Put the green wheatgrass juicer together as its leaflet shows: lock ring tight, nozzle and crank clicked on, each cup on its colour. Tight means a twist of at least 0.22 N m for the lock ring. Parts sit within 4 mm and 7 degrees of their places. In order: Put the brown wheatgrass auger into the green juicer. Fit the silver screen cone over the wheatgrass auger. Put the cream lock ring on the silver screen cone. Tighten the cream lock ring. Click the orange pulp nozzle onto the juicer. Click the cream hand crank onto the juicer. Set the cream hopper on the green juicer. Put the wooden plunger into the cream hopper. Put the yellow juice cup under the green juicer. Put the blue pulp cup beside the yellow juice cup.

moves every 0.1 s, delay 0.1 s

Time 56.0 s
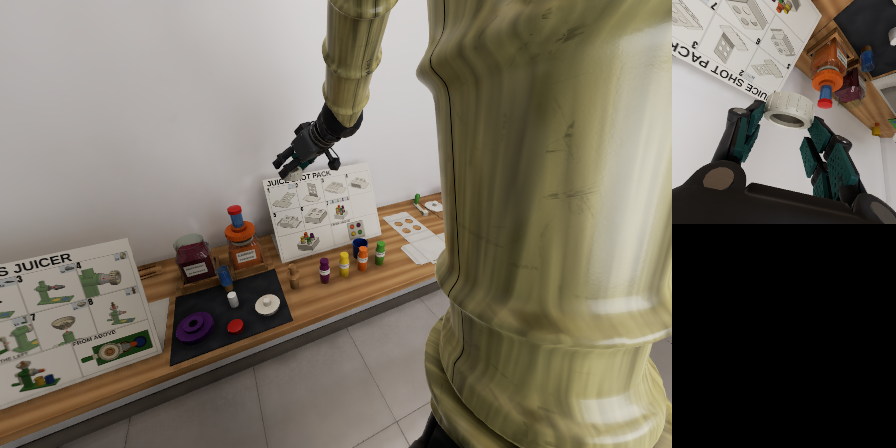C534 R469557419440564548438500422058e512448295 E461534

R498499499 B536502573
B538503576
B539503580
R498500500 B539503579
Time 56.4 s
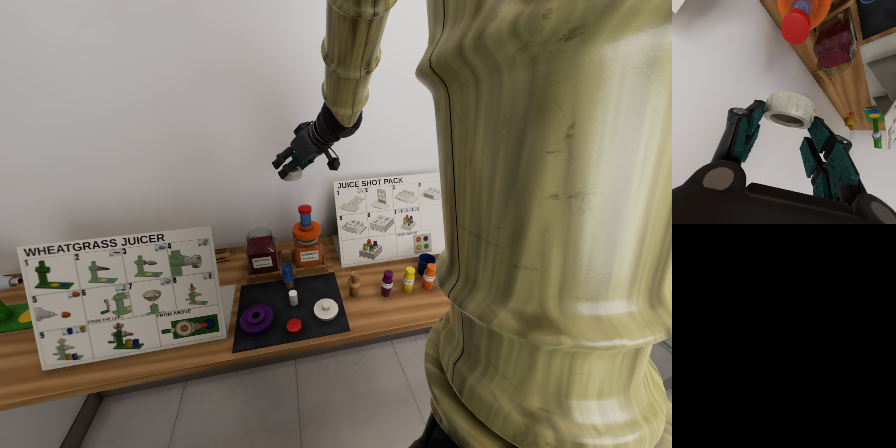C534 R469556419440564548438500422058e512448294 E461534

B539503580
B540503581
B539503580
B539503579
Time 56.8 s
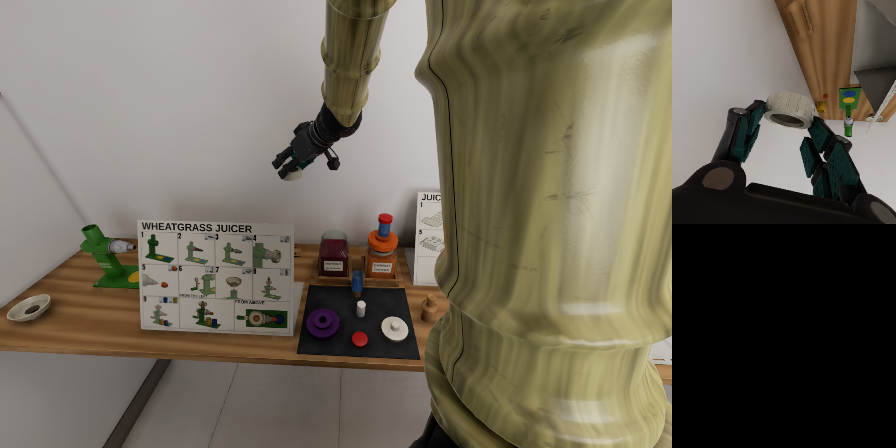C534 R469556419440564548438500422058e512448294 E461534

B537503576
B536503573
B534503568
B532502564
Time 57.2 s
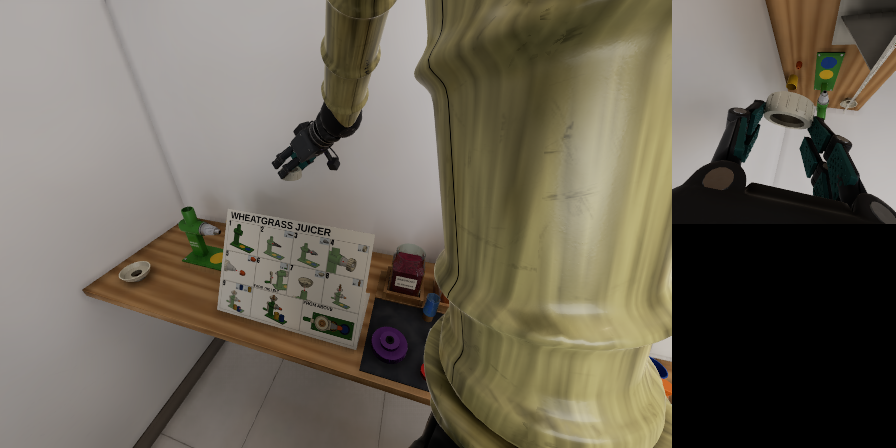C534 R469557419440564548437501422058e512448294 E461534

B529502558
R501499499 B526502553
B523502547
R501499499 B520502540
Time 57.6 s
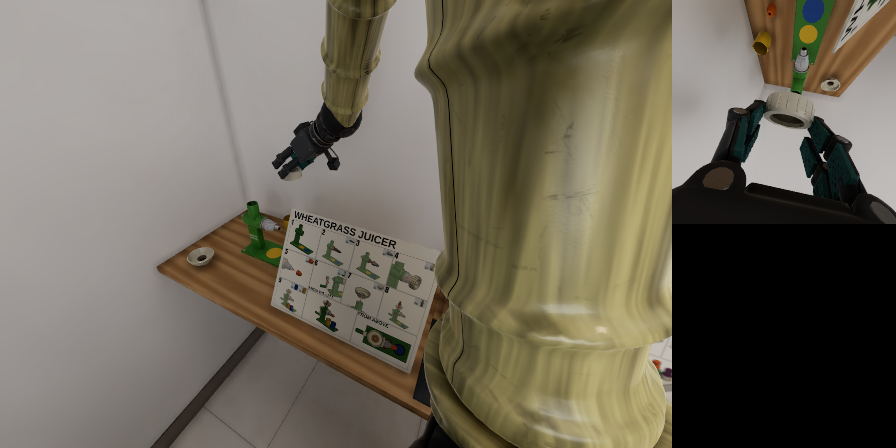C534 R469556419440564548437501422058e510448295 E461534

B516501533
R502499499 B513501526
B509501519
R501499499 B505501511
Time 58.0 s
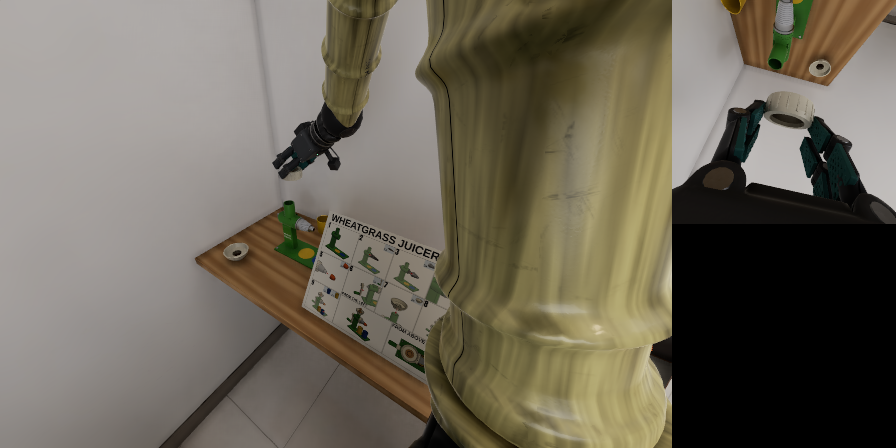C534 R469557419440564548437501422058e512448295 E461534

R502499499
hold
hold
hold
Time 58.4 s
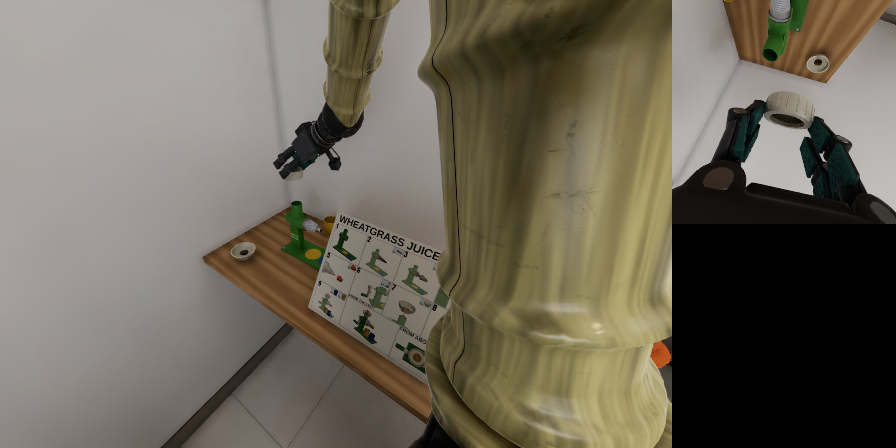C534 R470556419440564548437501422058e513448295 E461534

R500501500499501501500e493501499 B500500500
R502502500497503502500e485503499
R504505501495506503500e479505499
R506508502493509504500e484505502
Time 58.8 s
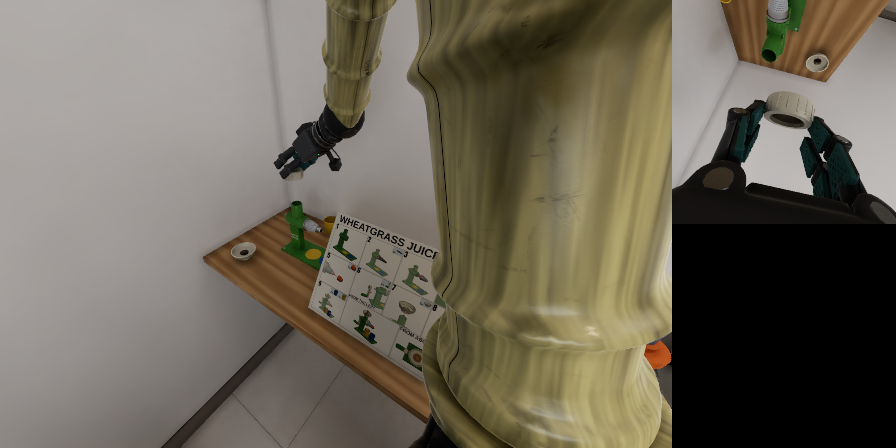C534 R470557419440564548436498423058e510449294 E461534

R507510502491511505500e493503505
R510511503489513506500e497502507
R511512503488513506500e498503508
R509512502489513506500e498503508
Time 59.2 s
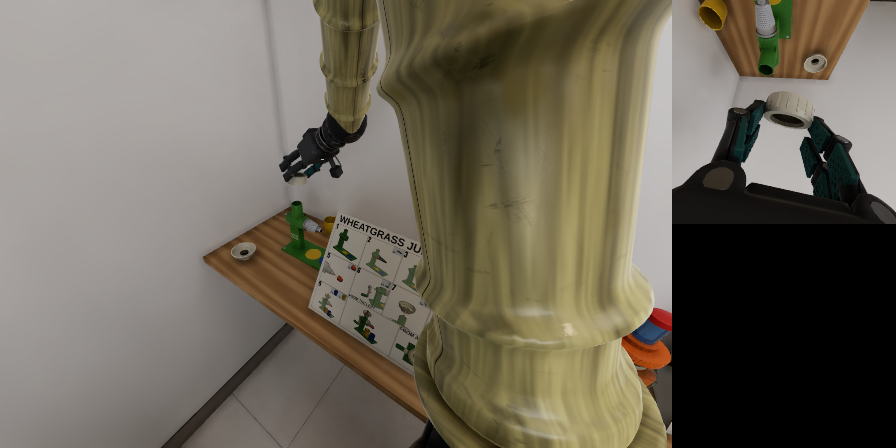C534 R474561420443566549425482436058e505450296 E461534

R508512502489513506500e498503508
R509511502489513506500e498503509
R510512503489513506500e498503509
R509512503489513507500e498503510
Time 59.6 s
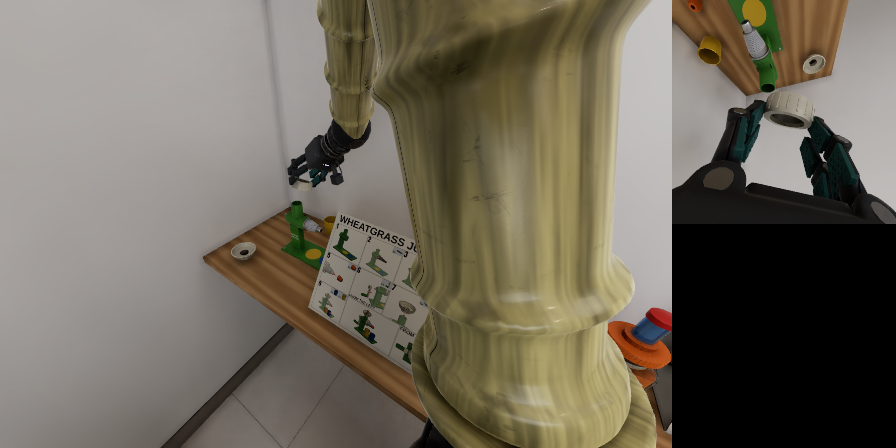C534 R478567421446569548417465456058e505451300 E461534

R509512502489513507500
R509511502488513506500
R510511502488513506500
R509512503489513506500
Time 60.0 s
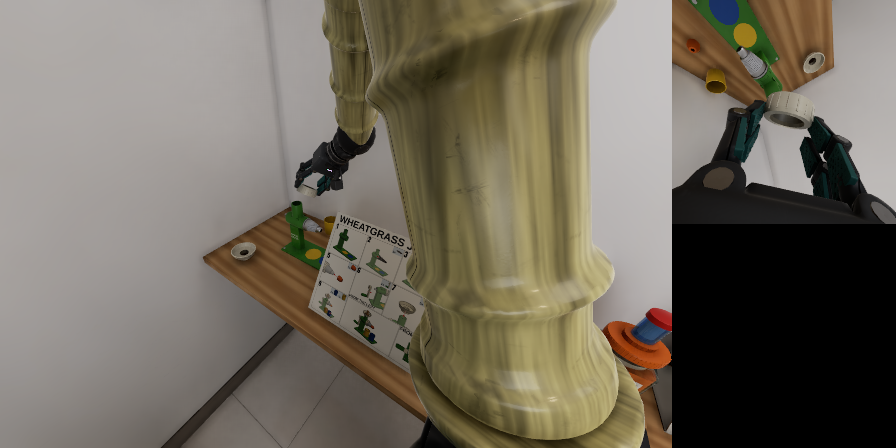C534 R482572423448572546415451481058e504453304 E461534

R509512503489513506500
R510511502489513506500e497505511
R510511502489513507500e497505511
R509512502489513507500
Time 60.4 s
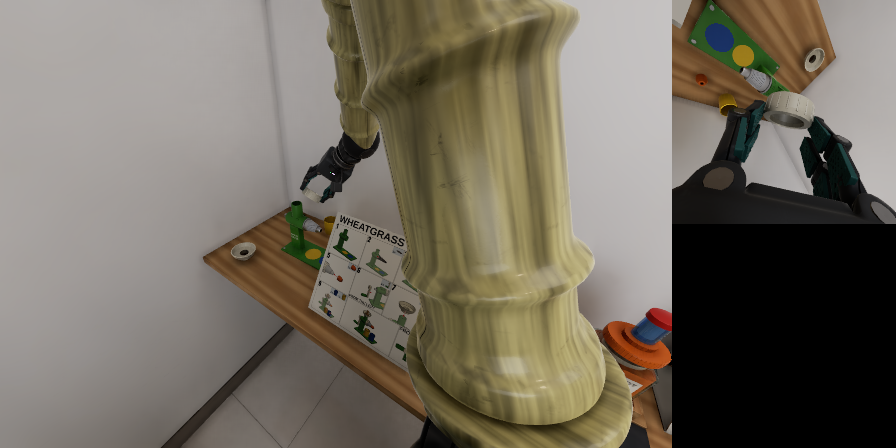C534 R486578424450575544419441507058e504455309 E461534

R509512503489513506500
R509512503489513506500
R509511502489513506500
R509511502489513507500
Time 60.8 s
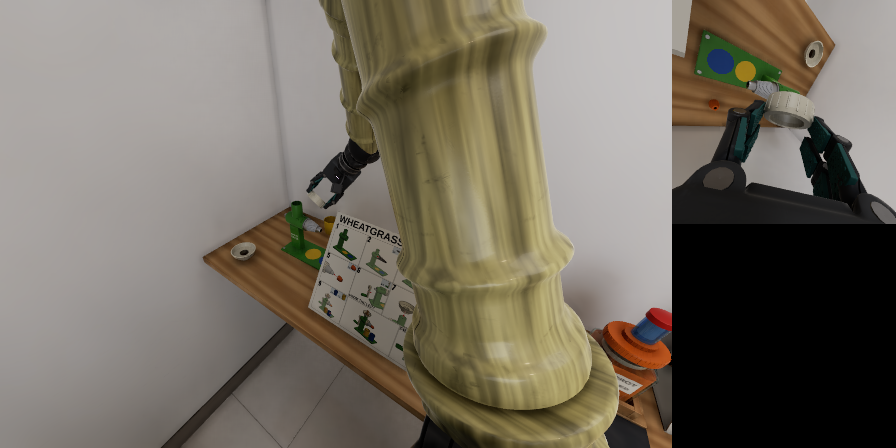C534 R490583425450577541430437533058e504457315 E461534

R509512502489513507500e499506514
R510512502488513506500e498507514
R509511503489512506500e500507514
R509511502489513506500
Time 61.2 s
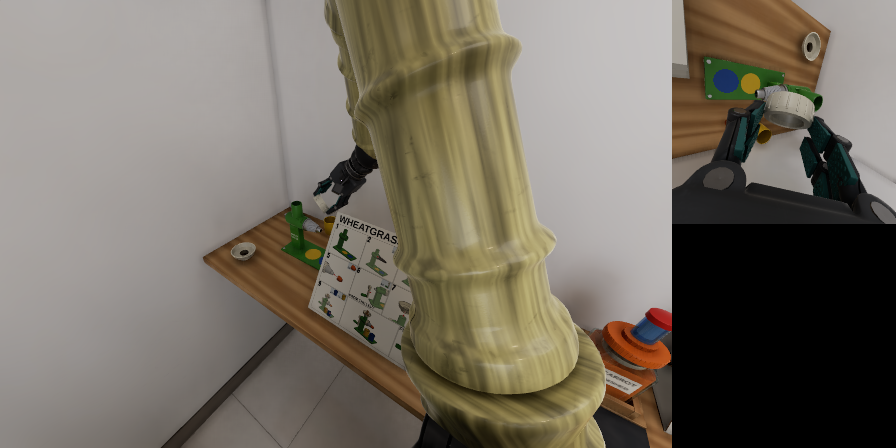C534 R495589426450579536448439560058e504460322 E461534

R510512502489513506500
R509512502489513507500
R509512502489513507500
R510512502489513506500
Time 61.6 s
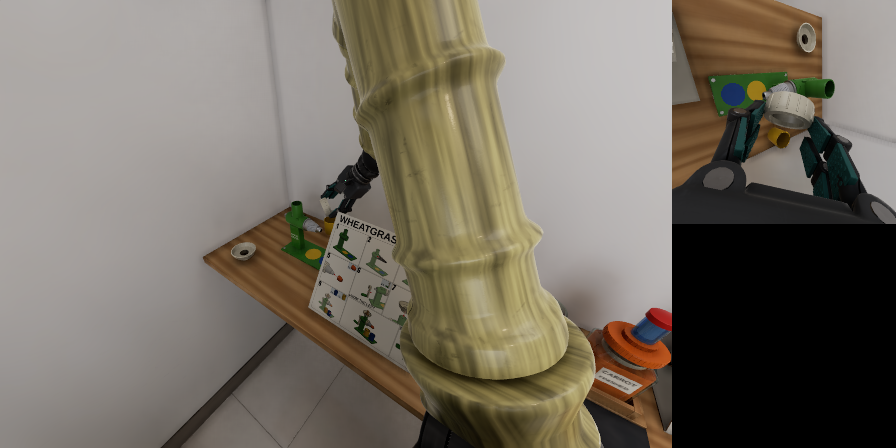C534 R499594427449579533465446576058e505462327 E461534

R508511502489513506500e501508514
R506511501489513507500e501508513
R506511500489513507500e502508513
R505511498489513507500
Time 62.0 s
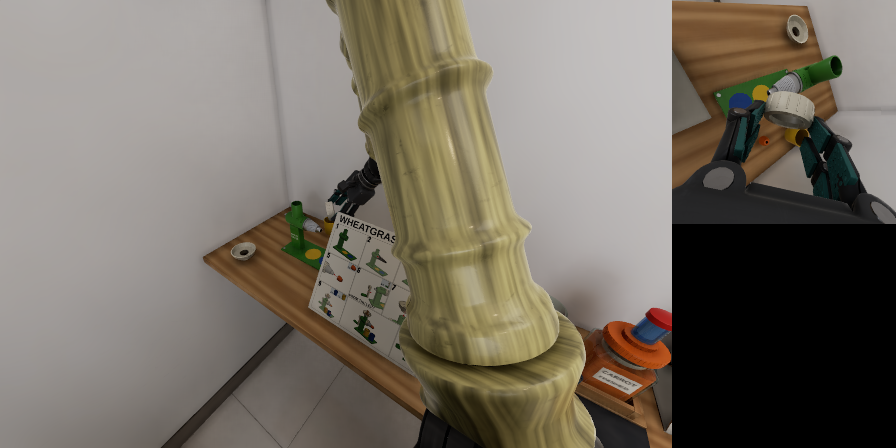C534 R503599428447579530487458590058e506466333 E461534

R503511497489513506500
R501512495489513506500
R499511494489512507500
R499511493489512507500
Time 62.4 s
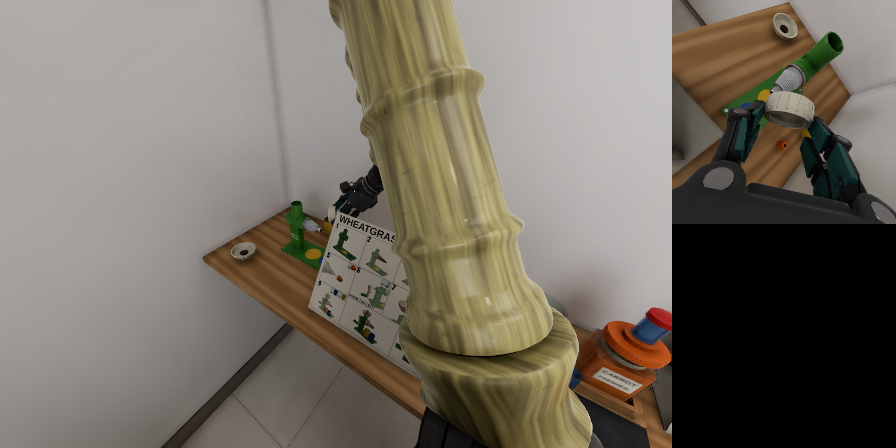C534 R504604427445579527510474596058e507468338 E461534

R498511492488513506500e499505507
R495511490488513506500e498505506
R494510489489513507500e501504506
R495511490489513507500
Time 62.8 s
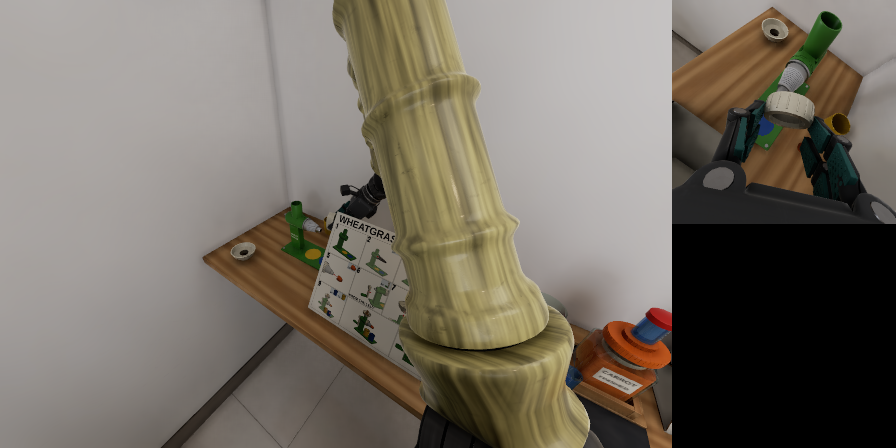C534 R503610424442578524530493595058e508470341 E461534

R496511491489513507500
R495511491489512506500
R494510492490511506500
R492508494491510505500
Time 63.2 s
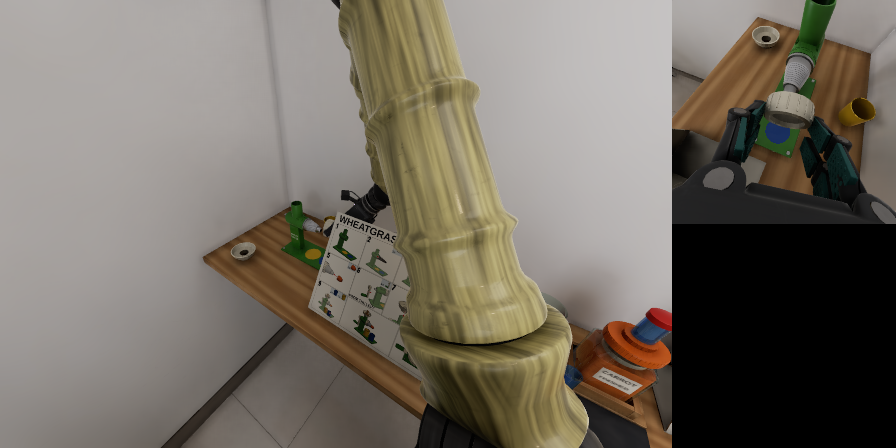C534 R501615420438575523548513587058e510472344 E461534

R489505500494507504500e507501504
R486503505497504502500e506502504
R484501509498502501500
R483500511
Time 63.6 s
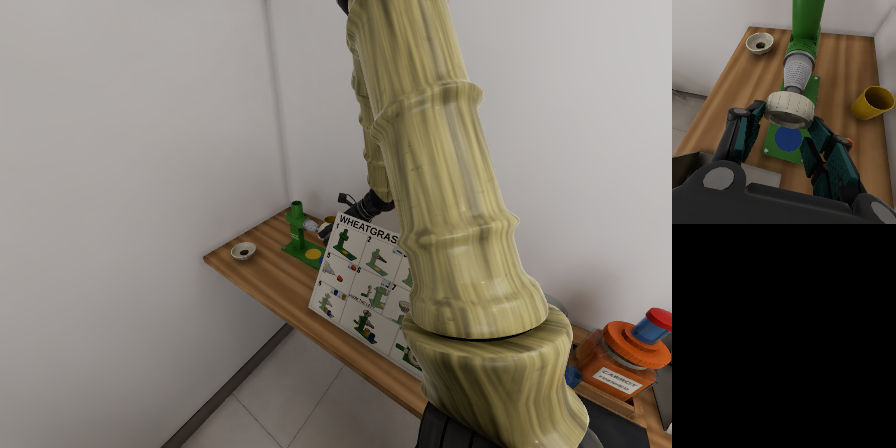C534 R496617420436573523556525579058e512473346 E461534

R483499512
R484499511
R489500508
R493499505
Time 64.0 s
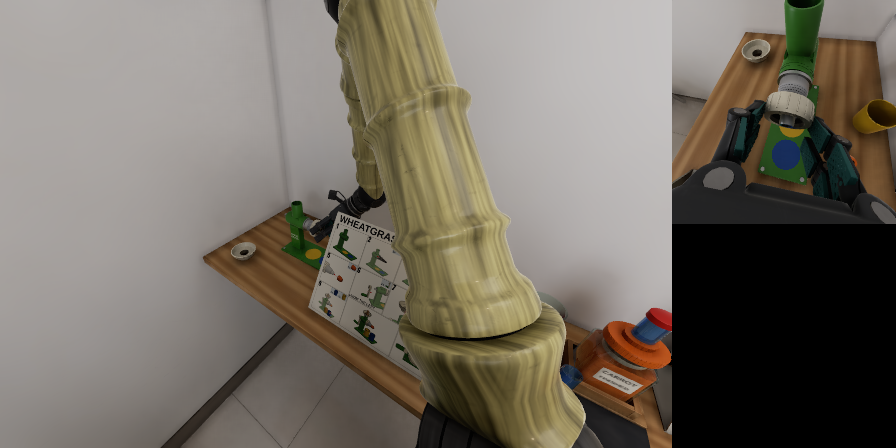C534 R489618425436574522557526578058e509475348 E461534

R496499502e495501500
hold
hold
hold
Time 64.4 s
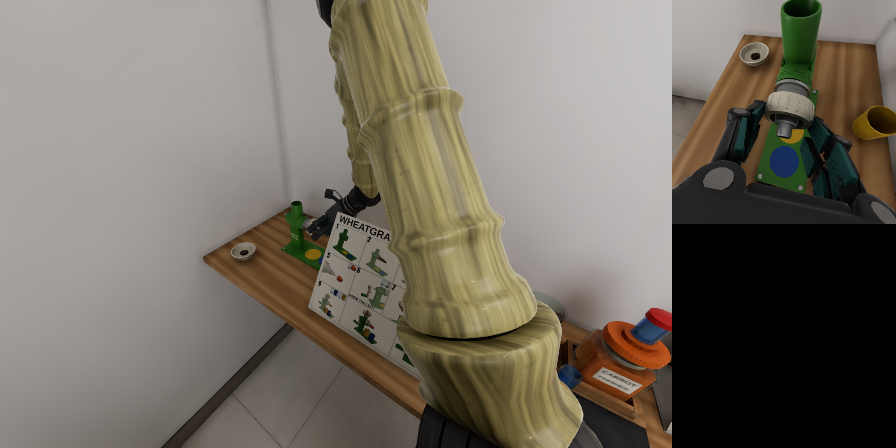C534 R487618426436574522557525578058e507476348 E461534

R498499500
R495499502
R492499503
R491499504
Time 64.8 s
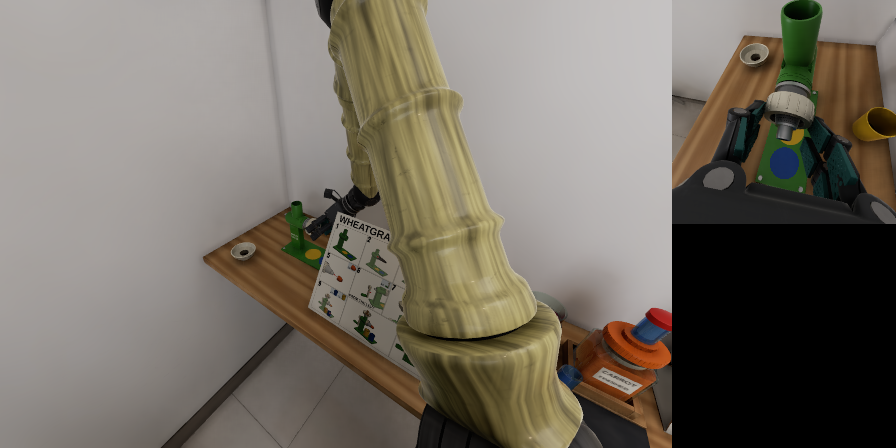C534 R486617427436574522557526578058e507476348 E461534

R492499505
R493500505
R494500504
R494499504
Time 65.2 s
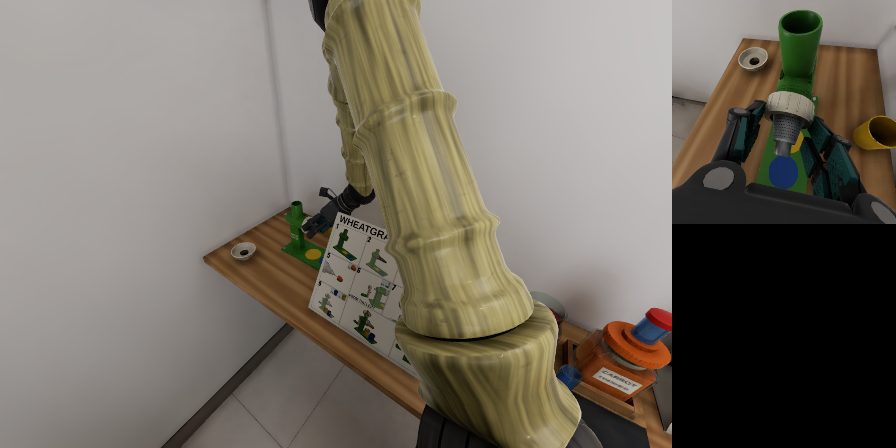C534 R482617429436574522557526578058e505477348 E461534

R495499503
R496500501
hold
hold
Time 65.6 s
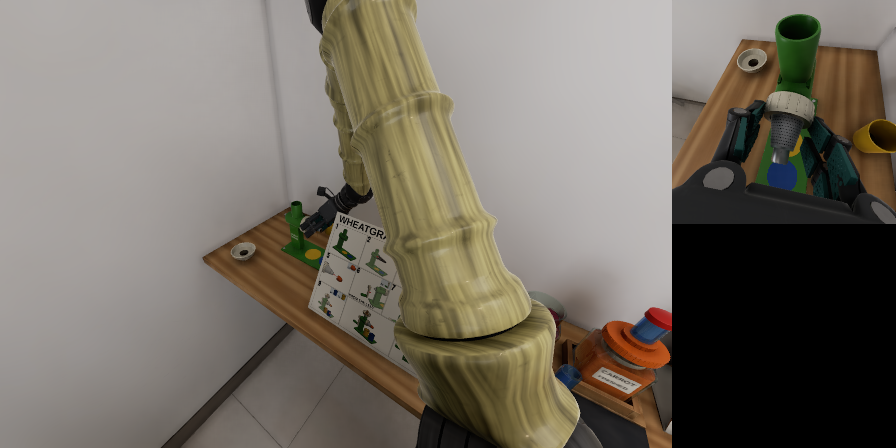C534 R481617430436574522557526578058e504477349 E461534

R497500501498500502500
R498500500495500504500e504504506
R498500500491500507500
R497500500486500511500
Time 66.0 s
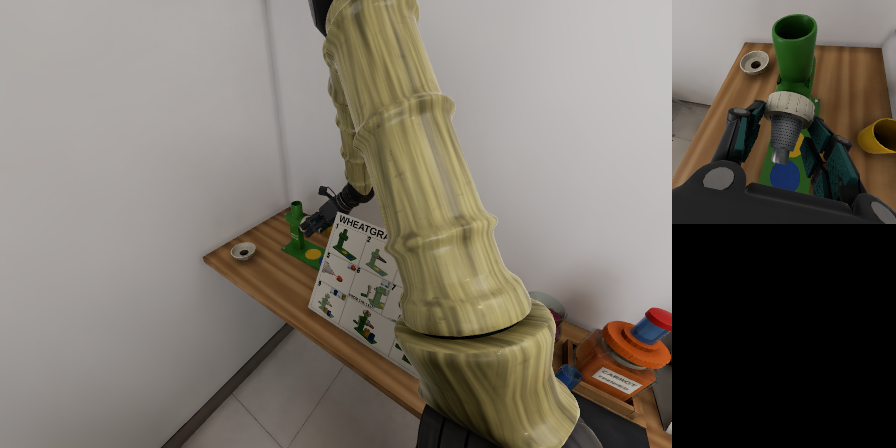C534 R481617430433572518555532577058e505478350 E461534

R496500500481500515500e526516526
R496500500477500517500e530522530
R496499499476501518500e533525532
R496499499476501518500e532527531
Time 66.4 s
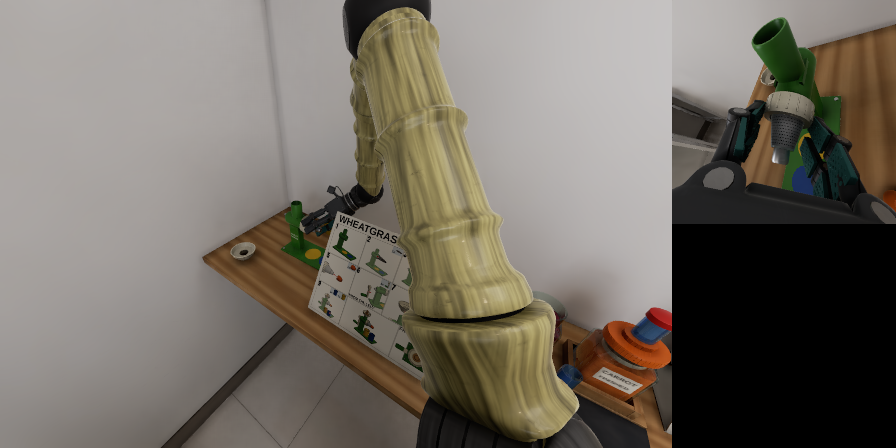C534 R481617430418558498544565562058e516484360 E461534

R496499499479500516500
R495499499484500512500
R495499498489501508500
R495499498493501505500
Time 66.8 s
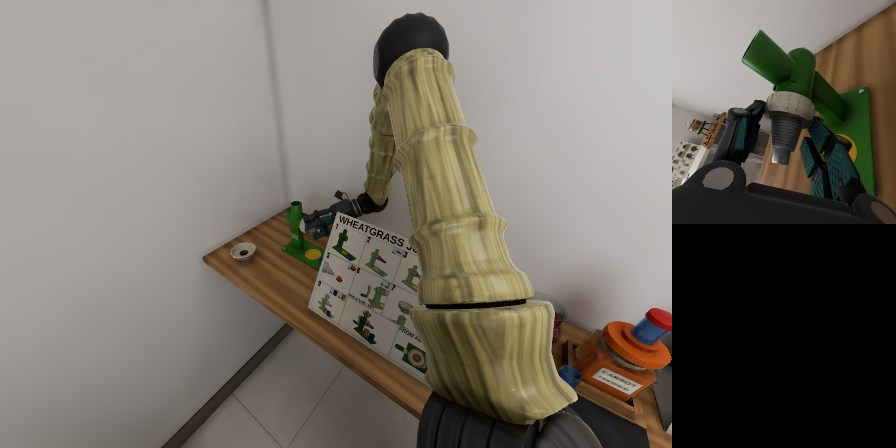C534 R481618430408536484528588540058e529496371 E461534

R496499498496500503500
hold
hold
R496499499500500499514
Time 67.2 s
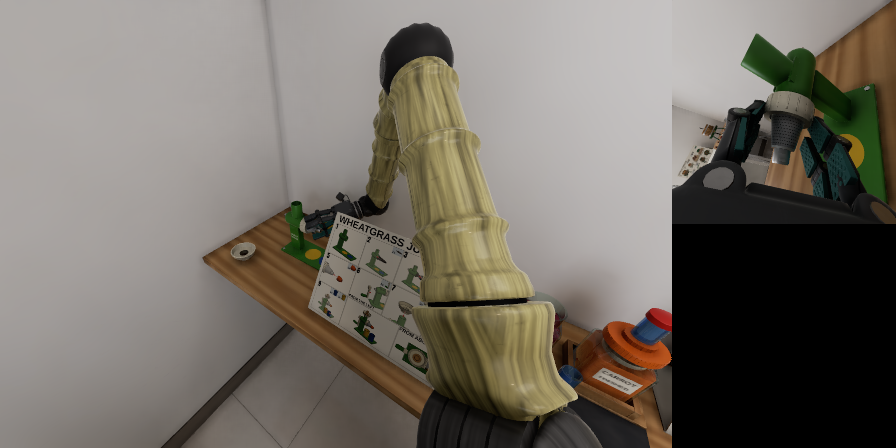C534 R481618430407532483524590535058e532498374 E461534

hold
R496499498
hold
hold
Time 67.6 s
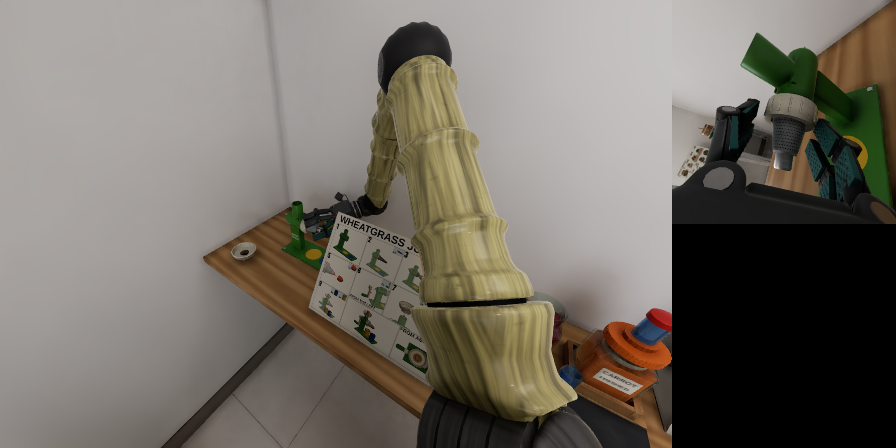C534 R480617430407533483525590535072e532498374 E461534

R500500499503500499500
R499500498506501496500
R499500498512502492500e485484486
R500500499518503489500
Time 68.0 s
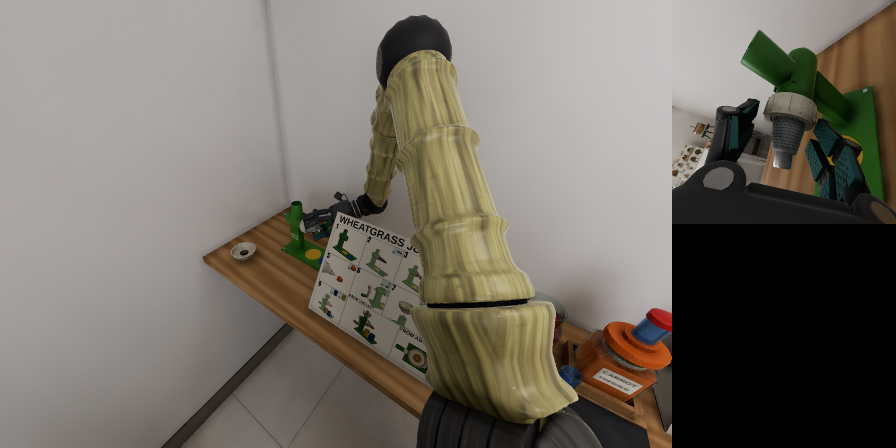C534 R480618429408537486529586541072e531496372 E461534

R500500500523504487500e478473475
R500500500527504485500
R500500500528504484500e477474471
R500500500528503485500
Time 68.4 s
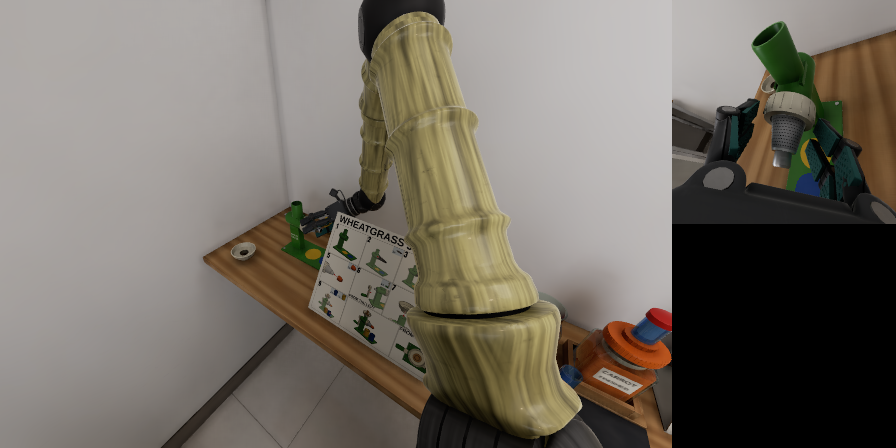C534 R480618430418556509547559566072e522485362 E461534

R501501500525502486500e478484477
R501501501521502489500
R500501501515502492500
R500500500509501495460
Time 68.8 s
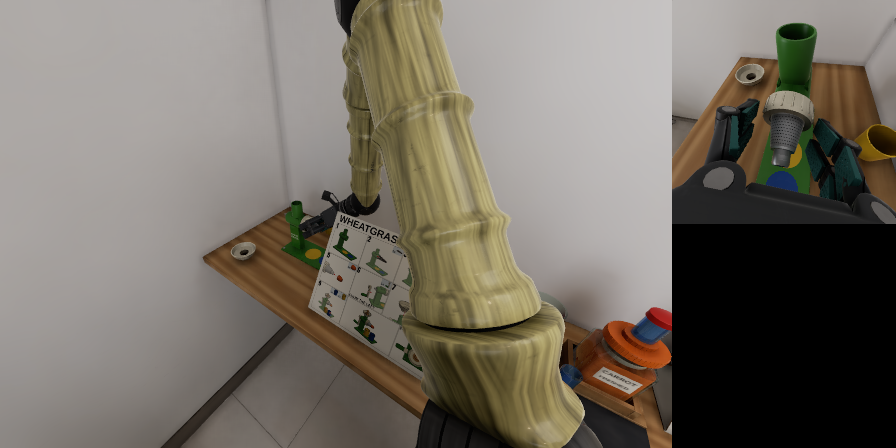C534 R481618430430563533557523579072e514478353 E461534

R499500500501500500460
R499500499494500505460
R499500499487500510460e522506514
R499500498481500514490
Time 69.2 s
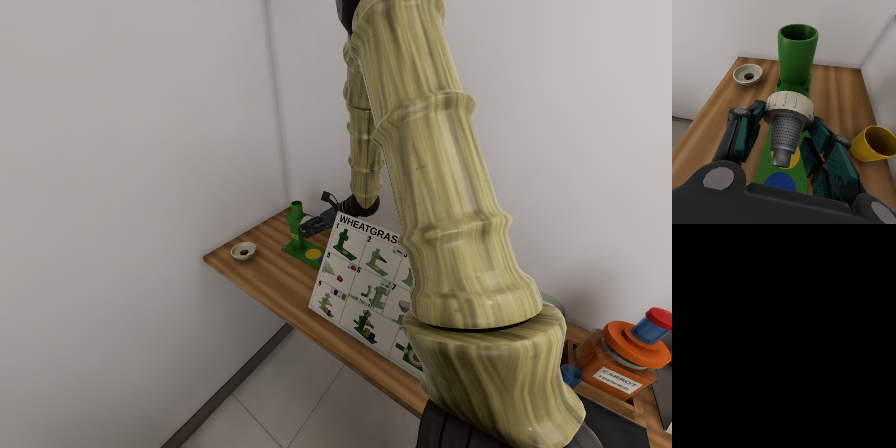C534 R480618430428562532557526578057e514478352 E461534

R498500498476500518490e536517525
R498499497473500520490
R497499497472500521500e535527529
R497499497471500521500
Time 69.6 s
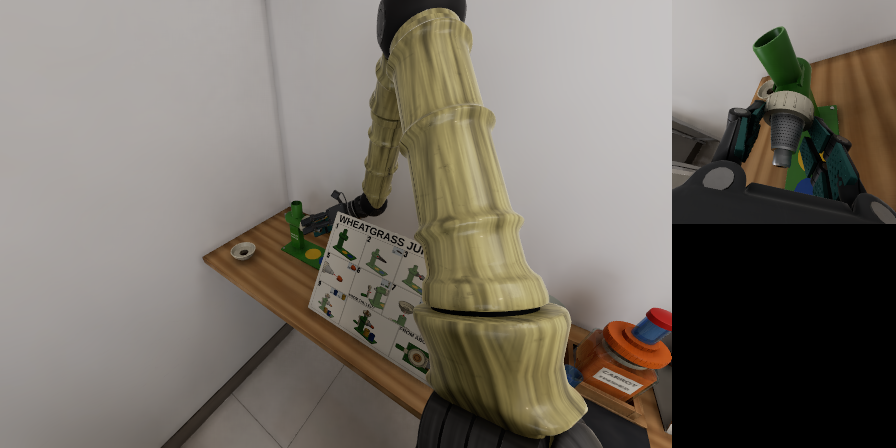C534 R480618430413547511544567560057e529484362 E461534

R497498497471500521500
R497498497471500521500e532536526
R497497497471500521500
R497497497471500521500e529538521
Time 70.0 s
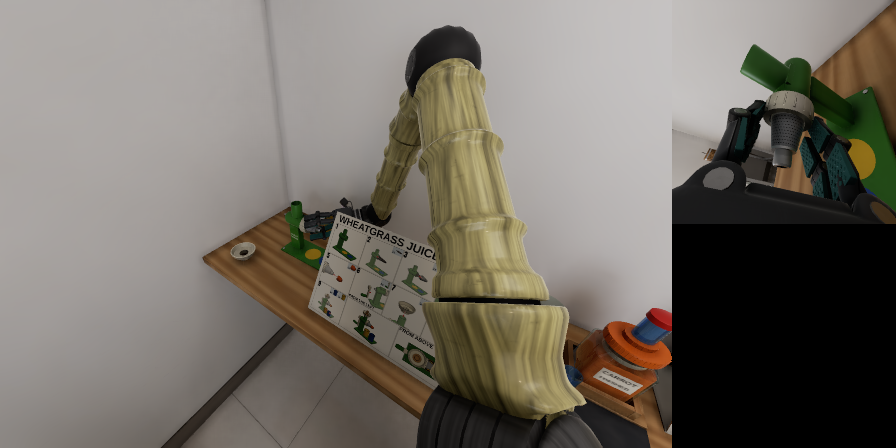C534 R480618429401513495512598518057e548503377 E461534

R497496497471500521500
R497496497472500521500e525538517
R497496497474500519500e521534514
R498496497478499516500e519528510
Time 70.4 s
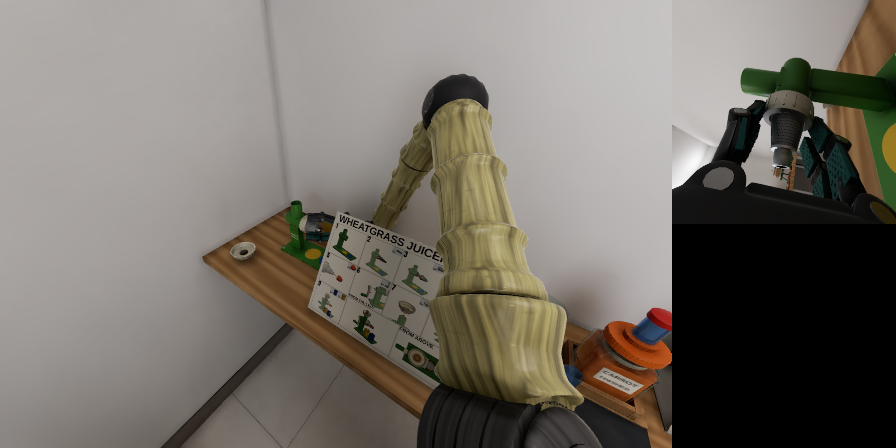C534 R480617429401484496485597480057e557516382 E461534

R498496498485499512500e512521507
R498497498492500507515
R497497497499500501500
R498498498505500497500
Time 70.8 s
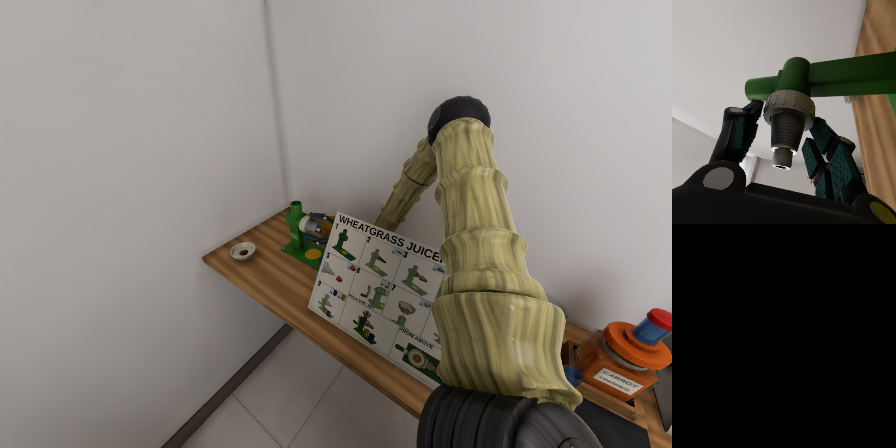C534 R479617429405469501471588462071e562525386 E461534

R499500499511500492500
R500502500517500487500
R500502500522500484500e478470490
R499500499525499482500
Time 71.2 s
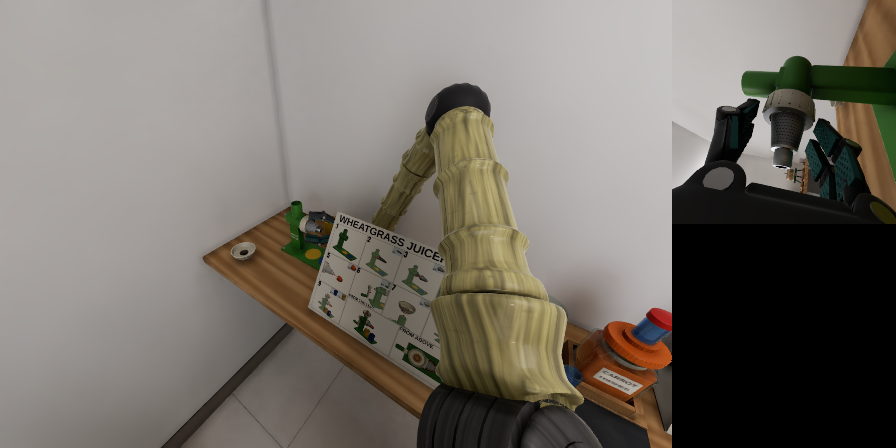C534 R479617429401484496485597481072e559520384 E461534

R498500498526499480500
R499501499527500480500e471463481
R500501500527500480500
R500501501526500480500
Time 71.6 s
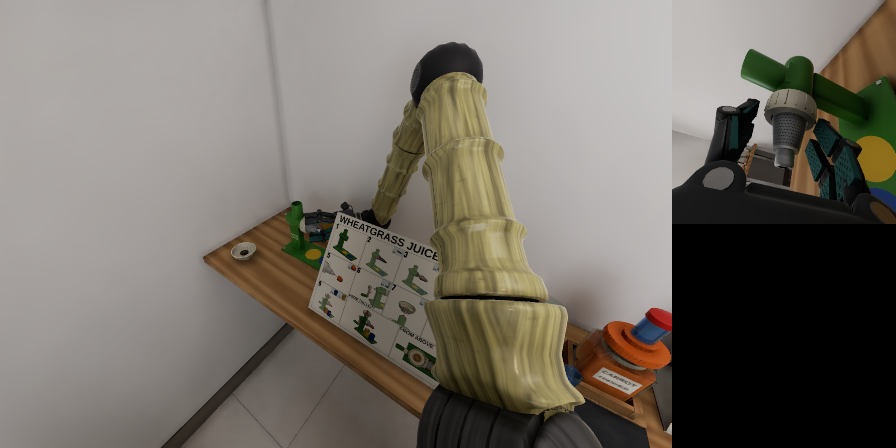C534 R480618429401515496514597521072e548504378 E461534

R500501500526500480500e468467476
R500501500526500480500
R499500500526500480500e467471474
R500500500525500481500e467474474
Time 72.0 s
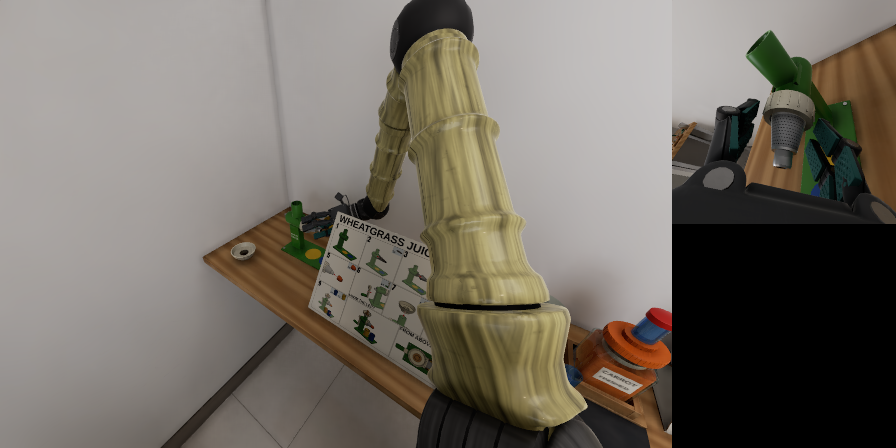C534 R480618430410544508540572556072e535490367 E461534

R501501500523500483500
R500500500519500486500e475484480
R500500501513501490500
R500500500508501494460
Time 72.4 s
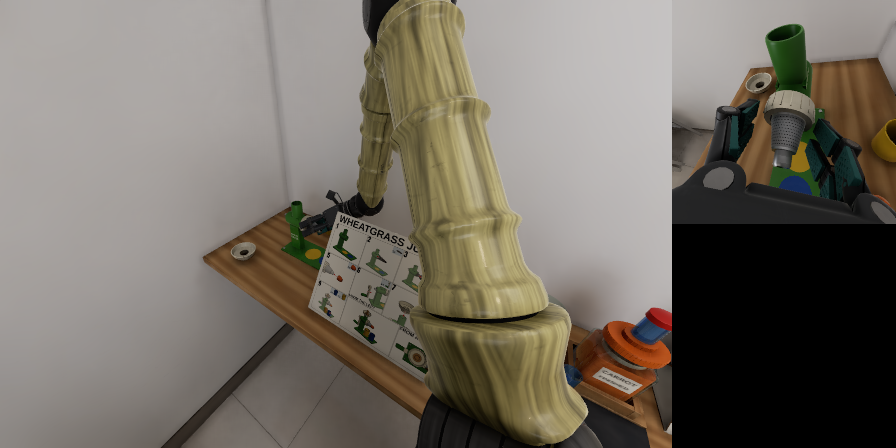C534 R480618430423558525554540574072e523480358 E461534

R500500500501500499460
R500500500495500503460
R498500499489500508460
R498499499483500512490e522513517
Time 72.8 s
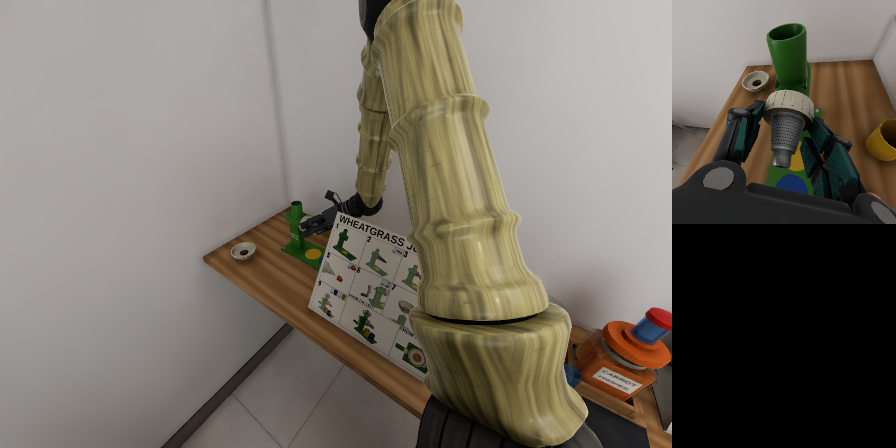C534 R480618430423558525554541573058e522479356 E461534

R498499498478500516490
R497499498475500519490e530525526
R497498498474500520500
R497498498473500520500e530531526
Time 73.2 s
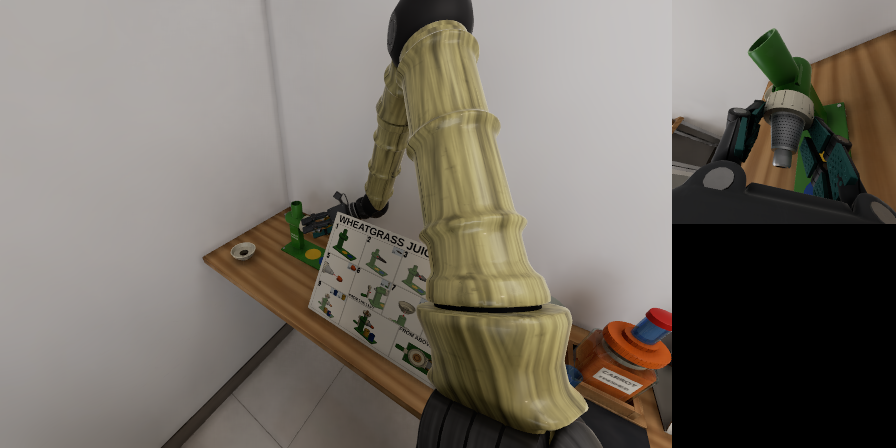C534 R480618430409542507539575553058e533487365 E461534

R497498497473500520500
R496497497473500520500
R496497497473500520500e527536521
R497497498473500520500e524536519
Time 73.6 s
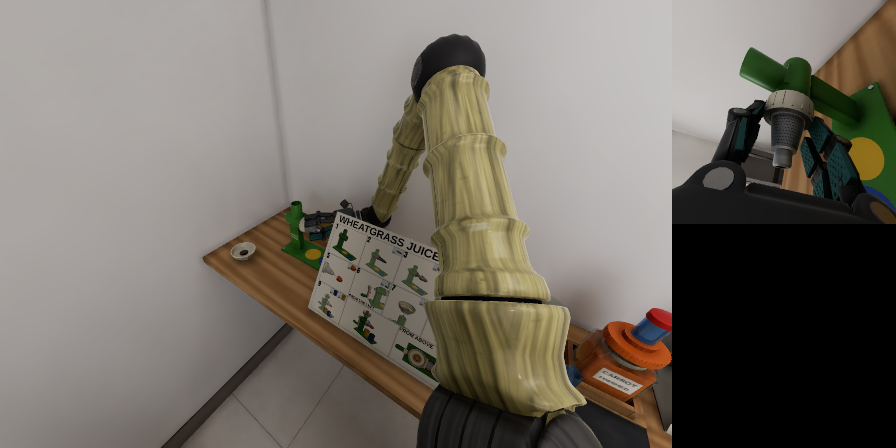C534 R480618429401513495512598517058e547502376 E461534

R497496498473500519500
R497496498474500519500
R497496498477500517500e519531512
R497496498481500514500e513525509
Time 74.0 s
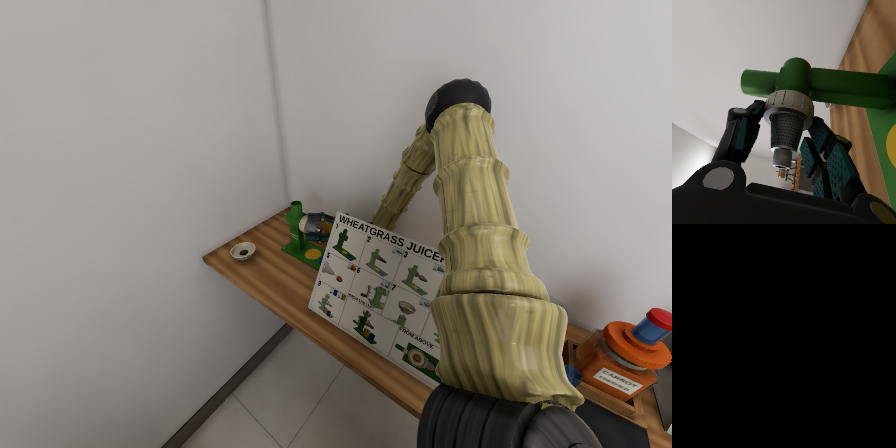C534 R480617429402482496483596477058e559518383 E461534

R497496498487500510500e510517505
R497497498492500506500
hold
R497497498499500501500
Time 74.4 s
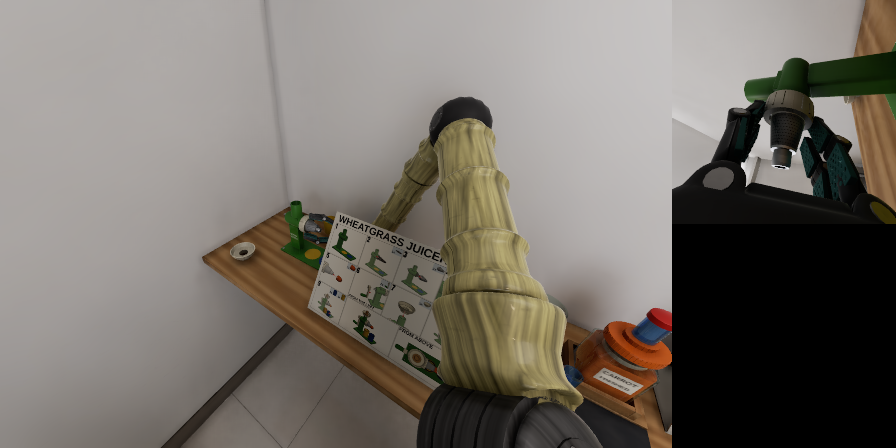C534 R479617429405469501471587461058e563526385 E461534

hold
hold
R497497498503499499515
R497497498507499496514
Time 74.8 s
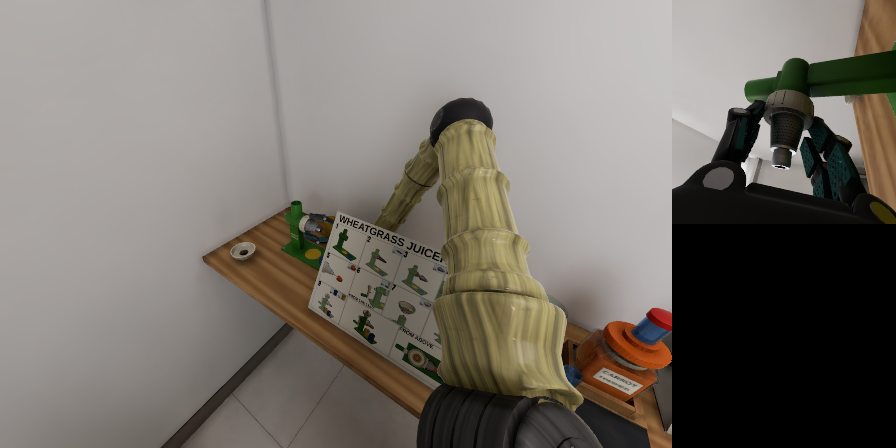C534 R480617429405469501471587461059e564526386 E461534

R498499498512500491500
R500501499517500487500e484477493
R500501499522500484500
R498501499525499482500e475466487
